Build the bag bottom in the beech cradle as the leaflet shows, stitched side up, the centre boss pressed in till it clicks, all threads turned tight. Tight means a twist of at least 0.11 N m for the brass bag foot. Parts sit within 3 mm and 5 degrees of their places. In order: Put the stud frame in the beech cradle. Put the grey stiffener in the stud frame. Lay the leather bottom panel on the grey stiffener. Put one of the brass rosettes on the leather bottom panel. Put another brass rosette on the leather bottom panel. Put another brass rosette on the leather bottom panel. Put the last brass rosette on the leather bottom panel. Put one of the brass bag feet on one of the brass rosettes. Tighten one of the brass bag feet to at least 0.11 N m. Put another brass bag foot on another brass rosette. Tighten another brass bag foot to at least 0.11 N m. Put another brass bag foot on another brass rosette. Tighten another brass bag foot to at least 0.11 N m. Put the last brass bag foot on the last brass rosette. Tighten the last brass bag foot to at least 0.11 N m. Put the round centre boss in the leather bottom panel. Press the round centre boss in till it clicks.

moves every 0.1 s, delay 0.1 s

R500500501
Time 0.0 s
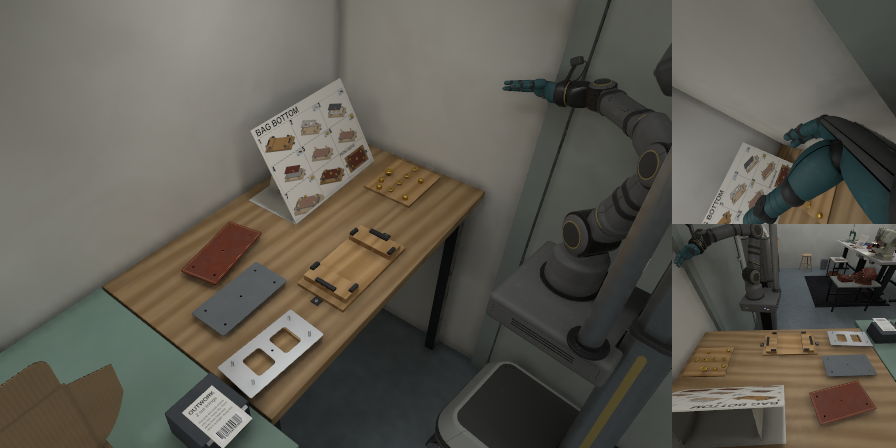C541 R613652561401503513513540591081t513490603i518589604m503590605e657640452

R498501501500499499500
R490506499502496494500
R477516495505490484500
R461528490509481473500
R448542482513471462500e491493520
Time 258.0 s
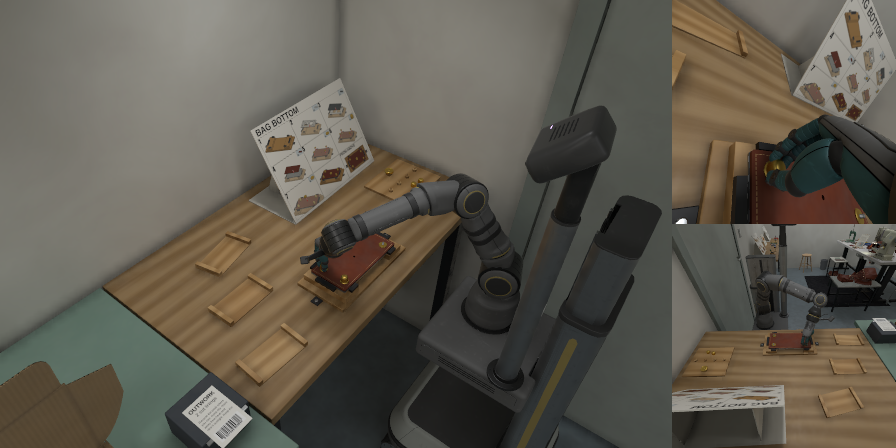C541 R494740486500600500482500598009t512529604i520548605m505552605e574687489

R501500500500541499500
R501500500500539500500
R501500501500528500500
R501500501500516500500
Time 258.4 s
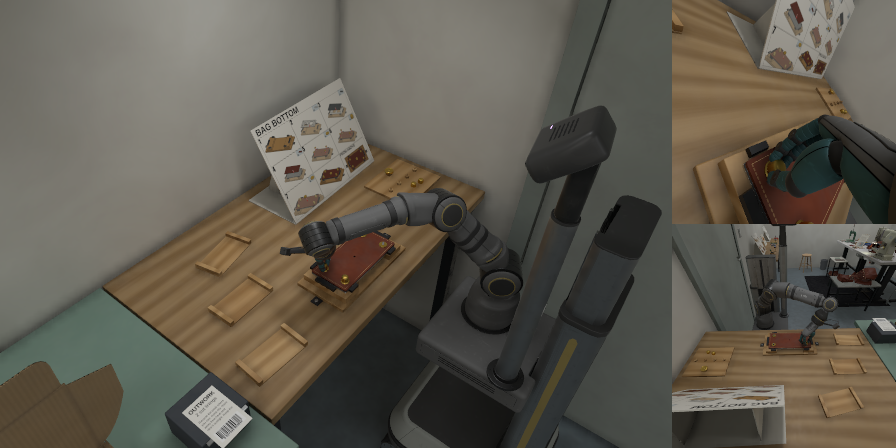C541 R494740486500600500528500596008t510529604i520548605m505552605e563695486

Rt507521492
hold
hold
Rt508521492
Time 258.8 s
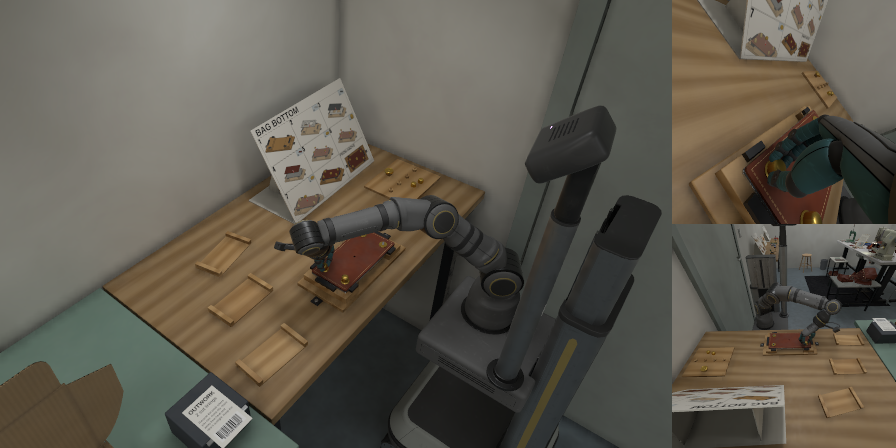C541 R494740486500600501541499591008t510529604i520548605m505552605e560698485

R501500500499499500500t504511497i499496499m500494498
R501500500499497500500t499500500i500499500m500499500
R501500500499492500500t500499500i500501500m500501500
R501500500500485500500t500499500i500501500m500502500e511490507
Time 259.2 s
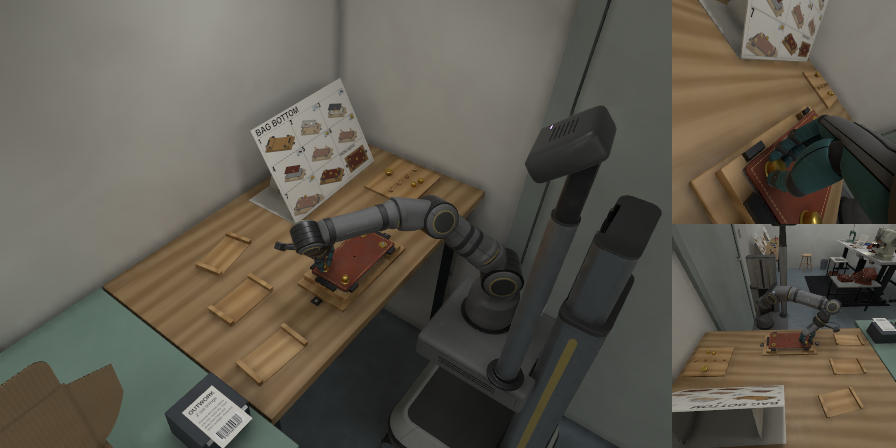C541 R494740486500600500541500591009t510529604i520549605m505552605e560698485

R501500500500473500500t500498500i500502500m500503500
R501499501500459501500t500497499i500503499m500503500
R500499501499448501500t500496499i499504499m500505500
R501499501499443500500t500497500m500505501
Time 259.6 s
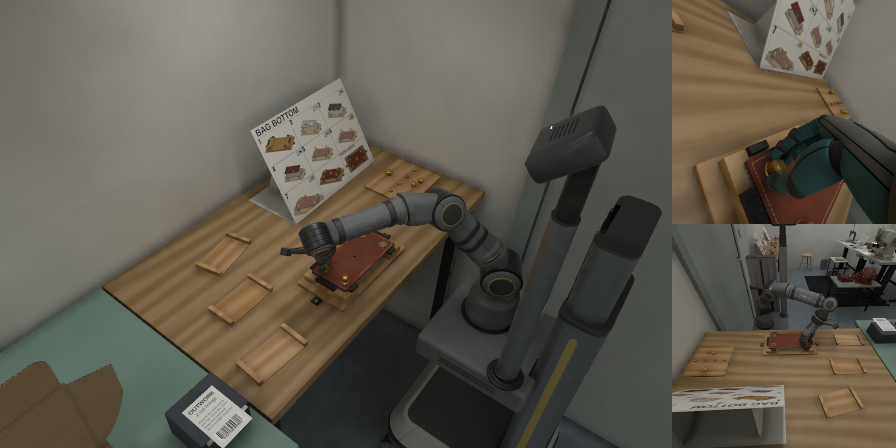C541 R494741486500600500516500599014t510526604i521551605m505554605e566693487

R501499500500442500500t501498500m500501500
R501499500500442500500t502499501i500502501m500498500
R501499501500452501500
R501499501500469501500t502500500
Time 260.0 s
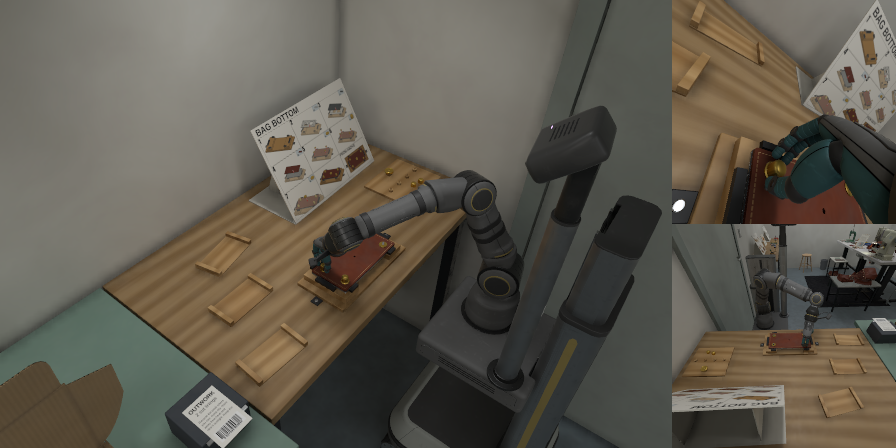C541 R494741486501600500453501588021t510523604i520555605m505557605e582683489

hold
R500499501
hold
hold
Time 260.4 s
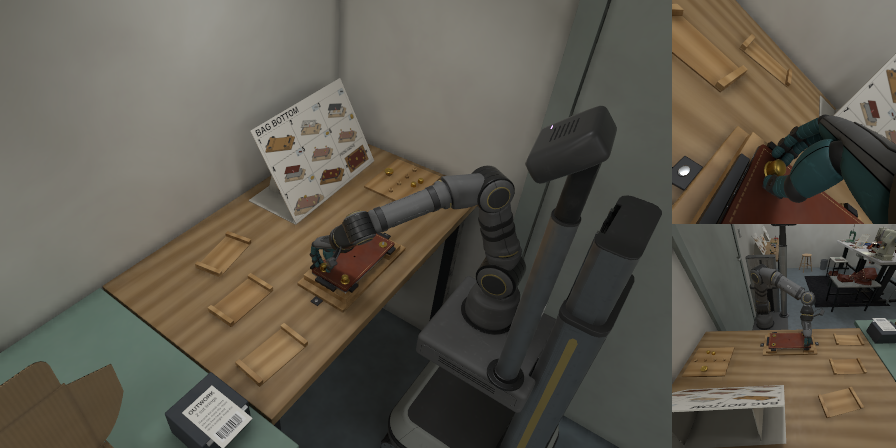C541 R494741486500600500431500572020t512523604i520556605m505555605e589680488

R500499501500501500500t501502500i500497500m500498500
R500499501500502500500t501504500i500495500m500495500
R500500501500504500500i500494500
R500500501500506500500t500504500i500494500m500495500
R500500501500509500500t500499500i500494500m500501500
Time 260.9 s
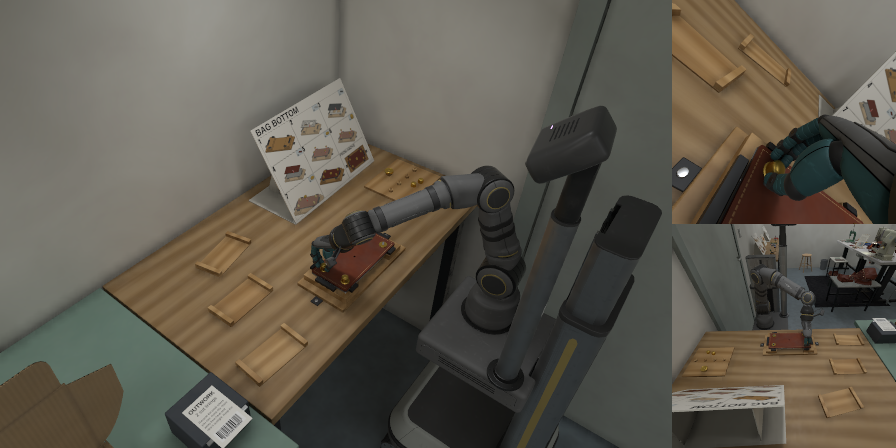C541 R494740486500600500432500574014t513526604i520552606m505552605e589680488

R500500500500513500500i500494500
R500500501500524500500t500503499i499497499m500497499
R500500501500536500500t501512497i498495497m500493497
R500500501500543500500t502517495i498492496m500490496
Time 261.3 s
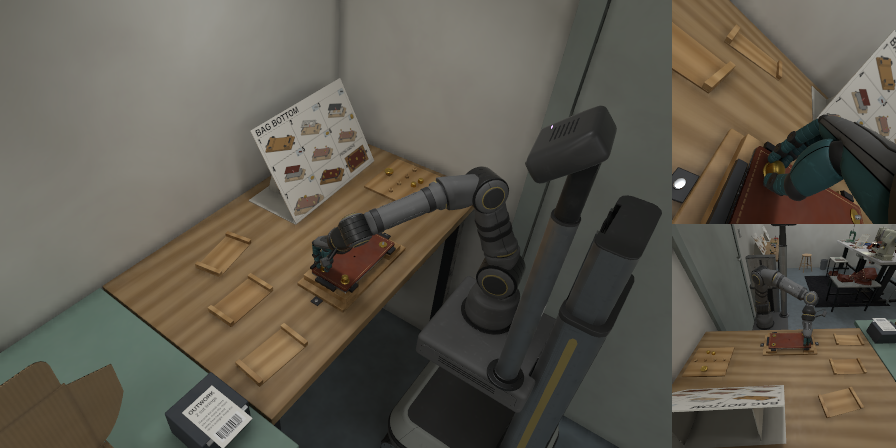C541 R494740486500600500444500583012t513525604i521547606m505553605e585682489

R501500501500546500500t502515496i498493497m500492497e458523500
R501500501500545500500
R502500501500545499500t502514495m499490496
R502500501500545499500t503516494i499494497m499489495
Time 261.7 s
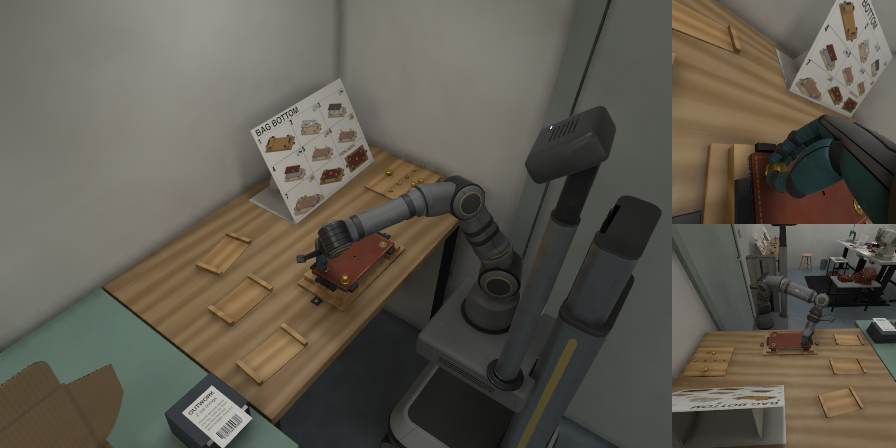C541 R493740486499600499490501599008t512528604i520545605m506552605e572688489

R503500500500543499500t504518493i499493497m498487494
R503500500500531500500t505519492
R503500500500517500500m499487495
Ri498495498
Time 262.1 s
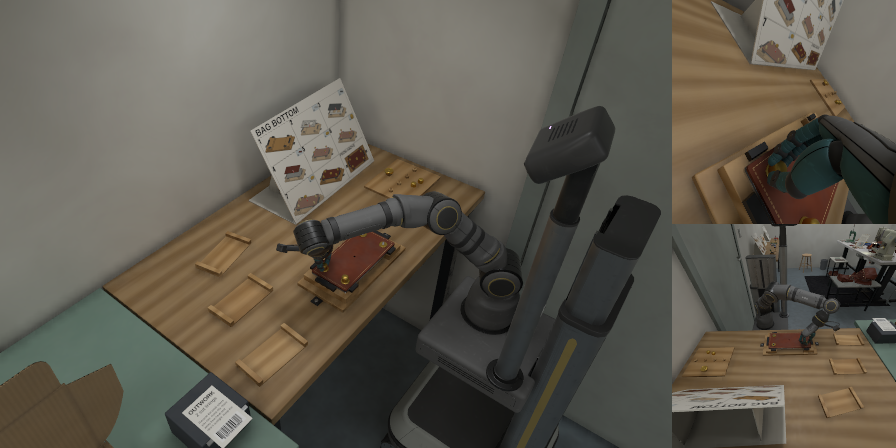C541 R493740486500600500536500593006t510529604i520543604m505552605e561697486

R503500499500502500500
hold
hold
hold
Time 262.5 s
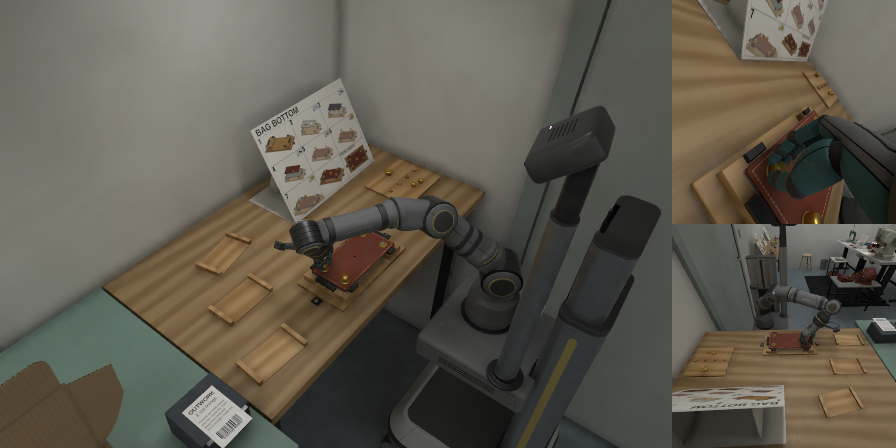C541 R493740486500600501541499591006t511529604i520544604m506552605e560699485

R503500499499498500500t503510497i499497499m499493498
R504500499499495500500t500500501i500499500m500499500
R504500499499488500500t500499500i500501500m500501500
R503500499499480500500t500499500i500502500m500502500
R503499499499466500500t500498499i500502499m500502500
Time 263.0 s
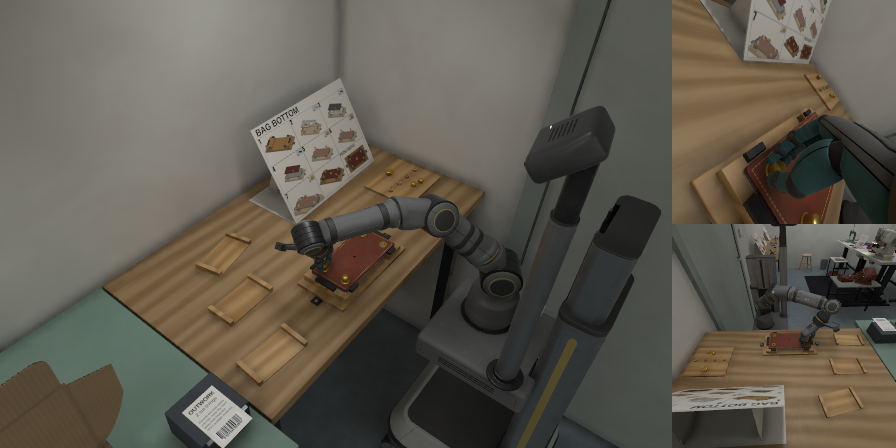C541 R494740486500600501537500593009t510527604i521545605m506553605e561697486

R503499499499453500500t500498499i500502499m500503500
R503499500499444500500t500496500i500504500m500504500e548467513
R502499500500441500500t500498500i499503500m500503500
R501499500500440500500m500499500
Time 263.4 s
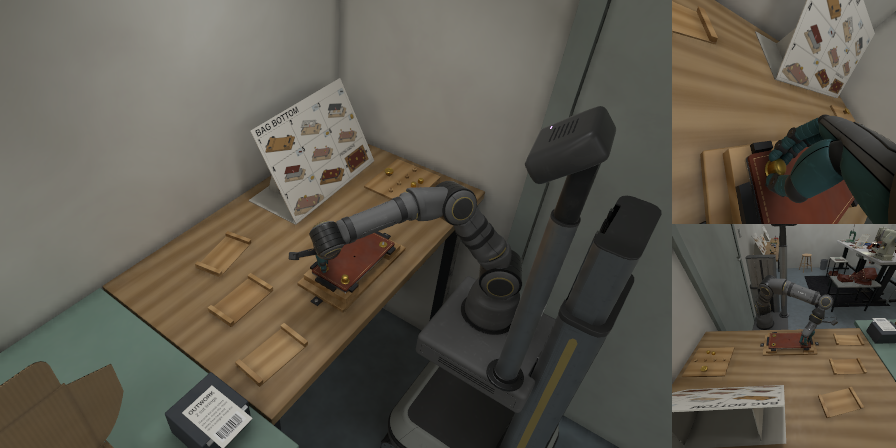C541 R494741486500600499494501600015t511525603i522549604m506557605e572689489

R501499500501443500500m500498500
R501499500501458500500
R501499501i500499500
hold
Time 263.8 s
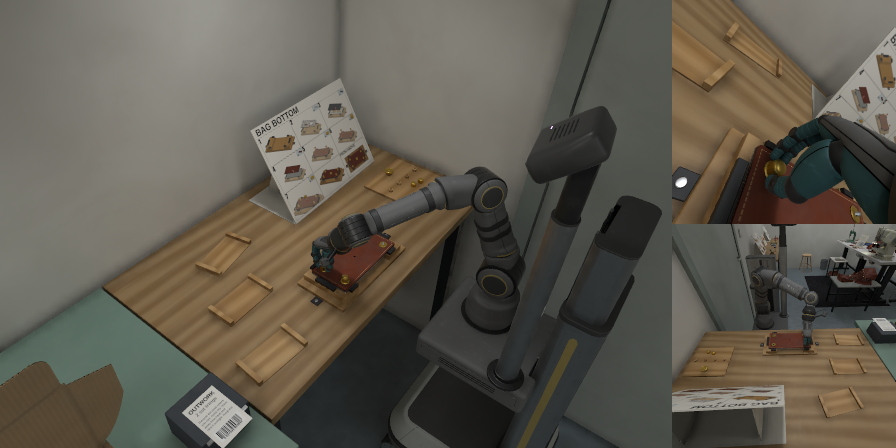C541 R494740486501600500437500578017t511524604i521551604m506556605e587681489

Ri500498500
hold
Ri499498499
Rt502503501i499502501m499495500
R501500501499501500500
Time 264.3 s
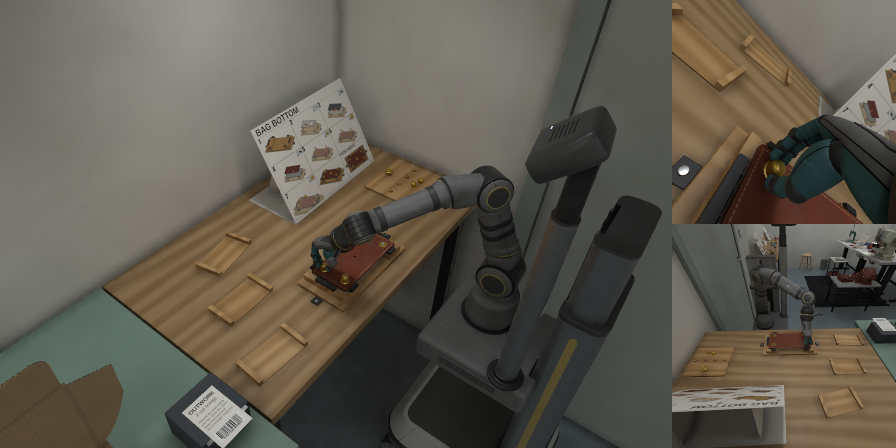C541 R494740486500600500431500573017t511524604i521550605m506556605e589681489

R501500501499503500500t502503501m499495500
R500500501499504500500t501504500m500499500
R500500500500507500500t501504499i500497499m500497499
R500500500500510500500t501511496i499493498m500494497
